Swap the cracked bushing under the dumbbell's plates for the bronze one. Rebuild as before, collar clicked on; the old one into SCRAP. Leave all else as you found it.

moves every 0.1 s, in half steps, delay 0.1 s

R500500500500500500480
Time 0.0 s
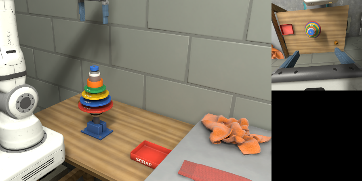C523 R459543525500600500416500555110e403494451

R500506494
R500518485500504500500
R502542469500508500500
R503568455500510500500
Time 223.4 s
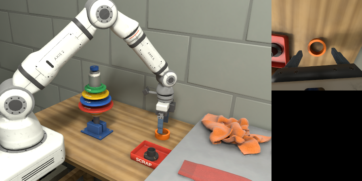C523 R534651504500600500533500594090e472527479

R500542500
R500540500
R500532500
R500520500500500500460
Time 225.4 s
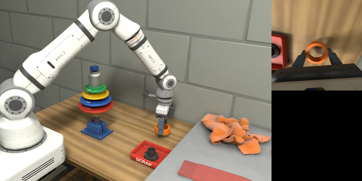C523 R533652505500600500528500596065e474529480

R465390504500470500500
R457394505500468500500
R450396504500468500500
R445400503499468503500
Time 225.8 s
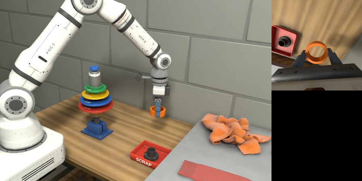C523 R526631505500600500507500600065e461516476

R441400505499468503500
R438404506500468500500
R433406506500468500500
R427410507500466500500
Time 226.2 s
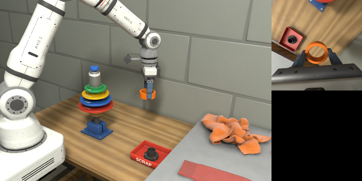C523 R514611506500600500485500599065e445505471

R425412507499468503500
R421416507499468503500
R417420509501468502500
R413426510500468500500
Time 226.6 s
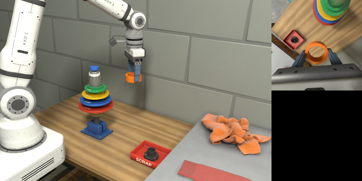C523 R497592508500600500460500592065e423497463

R408432508500468500500
R402440510500468500500
R398450510501468502500
R394466512499468503500
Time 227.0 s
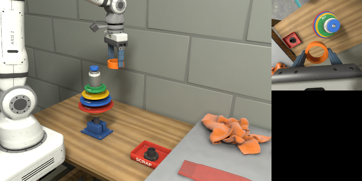C523 R480581510501600500443500582065e411495457

R398484510499470503500
R421508507501476502500
R450526506501484502500
R477544503501492502500
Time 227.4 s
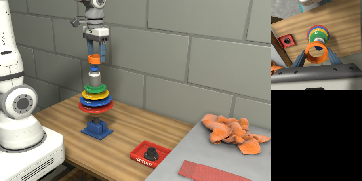C523 R462579511500600500429500570065e399494448

R493552503500496500500
R498544501
R500530500
R500516500
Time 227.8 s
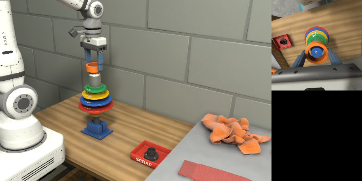C523 R460588511500600500427500568065e400494448

hold
hold
hold
R501506502
R501514502
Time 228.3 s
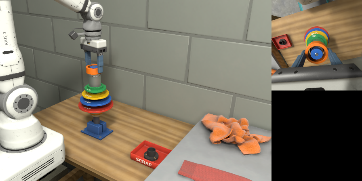C523 R460589511500600500427500568065e401494449

R501520502
R500518500
R500512500
hold
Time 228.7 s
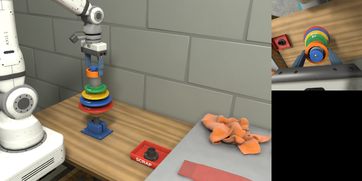C523 R460593512500600500427500568065e402494450

hold
hold
R502510499
R502524499
R500538500
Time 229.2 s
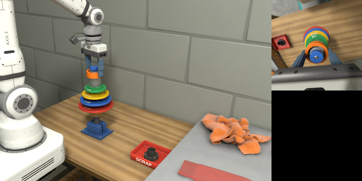C523 R460594511500600500427500568065e403494451

R500544500
R500538500
R500526500
R500518500
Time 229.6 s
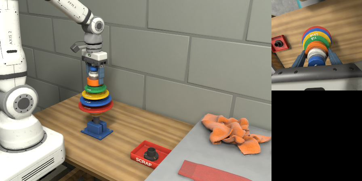C523 R460602512500600500427500568065e406494454

R500518500
R500518500
R502522499
R502524499
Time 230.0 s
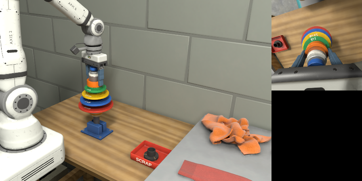C523 R460604512500600500427500568065e407494455

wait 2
R502518499
R502510499
R502504499
R502498499
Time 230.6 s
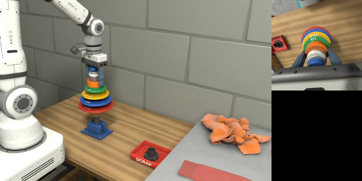C523 R460604512500600500427500568065e407494455

hold
R502496499
hold
hold
R500500500
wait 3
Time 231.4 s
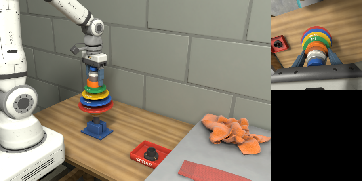C523 R460604512500600500427500568065e406494455

R500500500500500500517
hold
hold
hold
R500494500500500500528
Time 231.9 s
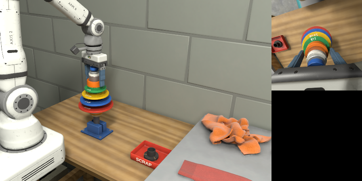C523 R460604512500600500427500568082e407494455

R500480500
R502458499
R502432499
R500412500
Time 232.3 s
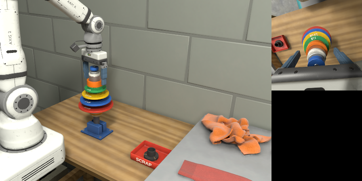C523 R460600512500600500427500568108e405494453

R497404499
R496404495
R488404486
R477406477
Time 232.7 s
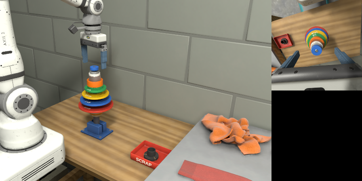C523 R460581511500600500427500568110e399494447

R466414464
R464430461
R468454466
R480476478
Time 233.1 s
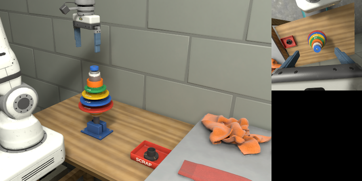C523 R454563504500600500427500568110e389496436

R490492491
hold
R500500500
hold
